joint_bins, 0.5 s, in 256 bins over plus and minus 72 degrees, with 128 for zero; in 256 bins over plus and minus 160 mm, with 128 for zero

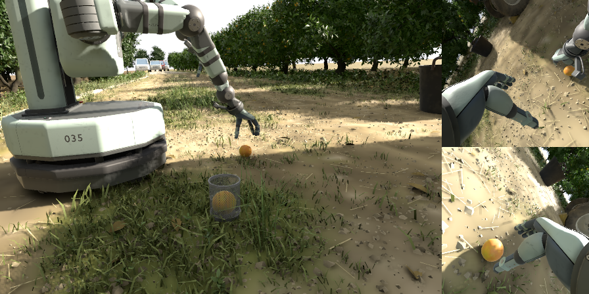R joints 96 -10 23 70 15 12 -15, 584 -8 98, 1 -2 -100, 95 30 0, 80, tips 12 -7 104, 18 86 105, 3 86 105, -11 86 103. L joints 137 29 46 127 53 14 -1, 473 150 342, 0 0 -100, -100 0 0, 81, tips 13 10 103, 18 -89 104, 3 -89 105, -11 -90 102. Torso joints 82. Camera 235 -1093 374, 21 94 -28, 97 -23 -4

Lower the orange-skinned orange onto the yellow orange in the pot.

114 126 124 115 125 129 126 189 128 137 128 128 120 128 128 118 128 128 119 128 128 128 128 128 128 128 128 255 128 128 128 128 128 128 128 128 128 128 128 128 128
